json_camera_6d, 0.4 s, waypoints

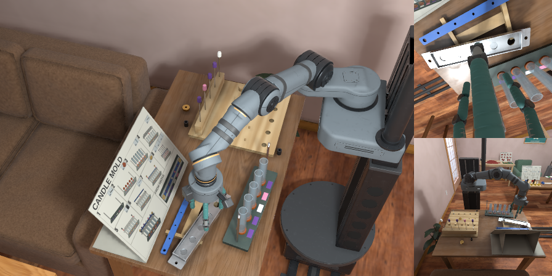R -1 239 1568, 1 63 78, 3 -78 63, 90. Base. Camera 1498, -1 -62 -78
{"arm": {"position": [-0.001, 0.239, 1.568], "rotation": [-1.000, -0.012, 0.026, 0.025, -0.779, 0.626], "gripper": 0.090}, "base": [0.000, 0.000, 0.000]}

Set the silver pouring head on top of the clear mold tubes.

{"arm": {"position": [-0.011, 0.277, 1.611], "rotation": [-1.000, -0.019, 0.018, 0.026, -0.774, 0.632], "gripper": 0.090}, "base": [0.000, 0.001, 0.000]}
